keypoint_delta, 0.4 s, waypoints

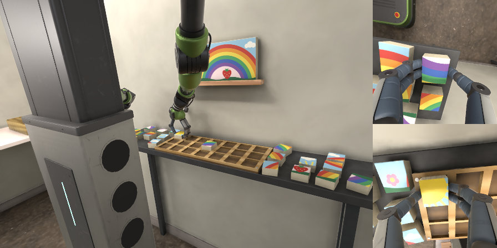R -69 374 1050, 4 100 4, 81 0 -58, 51, tips 0 -35 145, 12 34 147, -12 34 147. L -403 379 1136, -3 100 -4, -85 0 53, 46, tips 0 32 146, 12 -31 146, -12 -31 147. Base. Camera 408, -3 29 96, 100 10 0

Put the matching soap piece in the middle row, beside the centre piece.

R500489500496500502503500497t500500500i500501500m500501500 L501489501512500491487500507t500486497i500511498m500510498 B500500500
